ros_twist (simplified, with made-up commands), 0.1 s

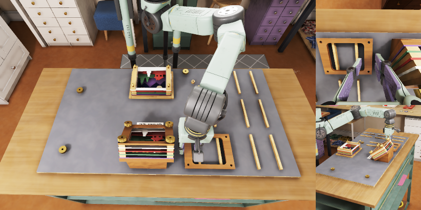R 815 -28 926, 0 0 -100, -23 -97 0, 36. Base. Camera 997 -160 1508, -52 10 -85, 22 98 -2

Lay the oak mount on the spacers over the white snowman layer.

twist: {linear: {x: 0.000, y: 0.001, z: -0.020}, angular: {x: 0.00, y: 0.00, z: 0.00}}
gripper: {position: 0.036}
cmd_vel: {linear: {x: 0.000, y: 0.000}, angular: {z: 0.00}}
